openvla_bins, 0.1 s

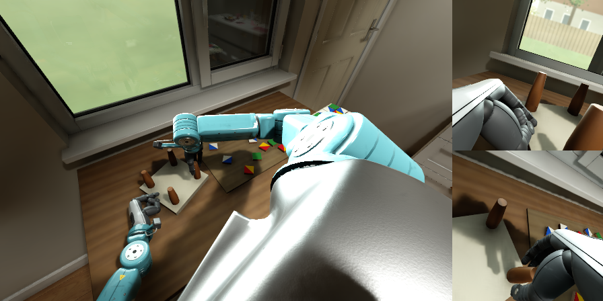R -116 63 658, -3 87 50, 9 -49 86, 35, tips 14 22 124, 21 73 125, 4 72 125. L -248 161 638, 33 -29 90, 89 43 -18, 0, tips 21 -44 80, 17 -50 125, 6 -43 74. Base. Head -57 47. Camera 1384, 0 -69 -73

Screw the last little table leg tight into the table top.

128 129 128 127 100 98 95 128 128 128 128 128 128 128 128 128 128 128 128 128 128 128 0 128 128 128 128 128 128 128 128 128 128 128 128 128 128
